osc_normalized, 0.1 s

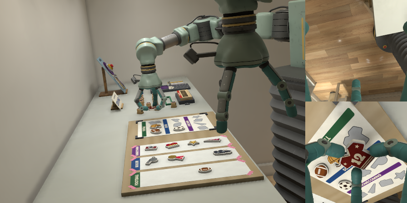R 453 -533 890, 0 0 -100, -100 3 0, 41, tips 0 -27 132, 26 15 132, -24 15 132. L 530 273 1057, 0 0 -100, 0 -100 0, 142, tips 0 82 147, 71 -41 147, -71 -41 147. Base. Camera 893 867 1251, -29 -93 -22, -94 32 -11

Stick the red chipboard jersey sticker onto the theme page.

[0.002, 0.002, -0.062, 0.000, 0.001, -0.007, 0.64, 0.000, 0.000, 0.000, 0.000, 0.000, 0.000, 0.000, 0.000, 0.000, 0.000, 0.000, 0.000, 0.000, 0.000, 0.000, -1.00, 0.000, 0.000, 0.000, 0.000, 0.000, 0.000, 0.000, 0.000, 0.000, 0.000, 0.000, 0.000]
